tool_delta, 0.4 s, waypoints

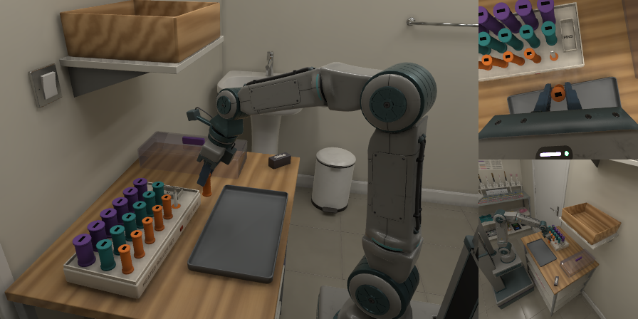R -84 483 818, -35 93 11, 32 1 95, 24. Base. Camera 1450, 0 46 89, 100 -1 0

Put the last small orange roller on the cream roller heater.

R583491525497501506494
